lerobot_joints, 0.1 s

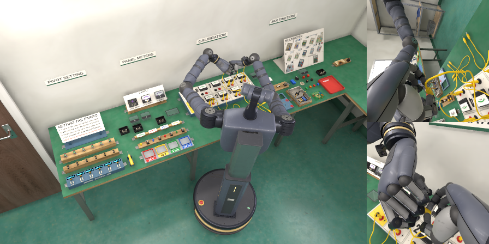R joints 67 -2 -33 59 69 -83 7, 609 103 283, -41 41 -82, 71 71 0, 0, tips 18 36 106, 19 55 107, 6 45 63, -10 43 56, -22 41 51. L joints 75 33 -55 69 121 -87 -119, 603 102 299, 38 -56 -74, 78 62 -7, 12, tips 17 -28 107, 17 -66 108, 6 -44 74, -9 -41 66, -21 -39 59. Torso joints 718. Base. Camera -1039 290 1851, 59 5 -80, 11 -99 2
{"right_j1.pos": 67.0, "right_j2.pos": -2.0, "right_j3.pos": -32.7, "right_j4.pos": 58.8, "right_j5.pos": 68.9, "right_j6.pos": -82.5, "right_j7.pos": 6.9, "right_grip.pos": 0, "right_thumb_x.pos": 18.2, "right_thumb_y.pos": 35.5, "right_thumb_z.pos": 105.7, "right_index_x.pos": 18.8, "right_index_y.pos": 55.2, "right_index_z.pos": 107.1, "right_middle_x.pos": 6.3, "right_middle_y.pos": 45.0, "right_middle_z.pos": 62.8, "right_ring_x.pos": -9.7, "right_ring_y.pos": 43.0, "right_ring_z.pos": 55.6, "right_little_x.pos": -21.6, "right_little_y.pos": 41.3, "right_little_z.pos": 51.0, "left_j1.pos": 74.6, "left_j2.pos": 33.1, "left_j3.pos": -55.3, "left_j4.pos": 69.2, "left_j5.pos": 120.7, "left_j6.pos": -87.0, "left_j7.pos": -118.5, "left_grip.pos": 12, "left_thumb_x.pos": 17.5, "left_thumb_y.pos": -28.1, "left_thumb_z.pos": 106.6, "left_index_x.pos": 17.4, "left_index_y.pos": -66.0, "left_index_z.pos": 107.7, "left_middle_x.pos": 6.0, "left_middle_y.pos": -43.6, "left_middle_z.pos": 74.0, "left_ring_x.pos": -9.5, "left_ring_y.pos": -40.6, "left_ring_z.pos": 65.9, "left_little_x.pos": -21.0, "left_little_y.pos": -39.1, "left_little_z.pos": 59.4, "t1.pos": 718.2, "forward.pos": 0.0, "left.pos": 0.0, "turn_left.pos": 0.0}

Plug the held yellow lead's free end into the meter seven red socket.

{"right_j1.pos": 67.0, "right_j2.pos": -2.0, "right_j3.pos": -32.7, "right_j4.pos": 58.7, "right_j5.pos": 68.9, "right_j6.pos": -82.5, "right_j7.pos": 6.8, "right_grip.pos": 0, "right_thumb_x.pos": 21.0, "right_thumb_y.pos": 54.8, "right_thumb_z.pos": 95.5, "right_index_x.pos": 23.7, "right_index_y.pos": 35.5, "right_index_z.pos": 90.8, "right_middle_x.pos": 6.3, "right_middle_y.pos": 44.5, "right_middle_z.pos": 63.4, "right_ring_x.pos": -9.8, "right_ring_y.pos": 43.2, "right_ring_z.pos": 55.2, "right_little_x.pos": -20.9, "right_little_y.pos": 40.5, "right_little_z.pos": 51.8, "left_j1.pos": 74.2, "left_j2.pos": 33.4, "left_j3.pos": -55.3, "left_j4.pos": 69.6, "left_j5.pos": 120.6, "left_j6.pos": -86.7, "left_j7.pos": -118.6, "left_grip.pos": 12, "left_thumb_x.pos": 17.2, "left_thumb_y.pos": -27.5, "left_thumb_z.pos": 106.3, "left_index_x.pos": 17.9, "left_index_y.pos": -66.4, "left_index_z.pos": 107.3, "left_middle_x.pos": 6.1, "left_middle_y.pos": -43.4, "left_middle_z.pos": 73.9, "left_ring_x.pos": -9.5, "left_ring_y.pos": -40.6, "left_ring_z.pos": 65.9, "left_little_x.pos": -20.8, "left_little_y.pos": -39.0, "left_little_z.pos": 59.2, "t1.pos": 718.2, "forward.pos": -0.1, "left.pos": 0.0, "turn_left.pos": 0.0}
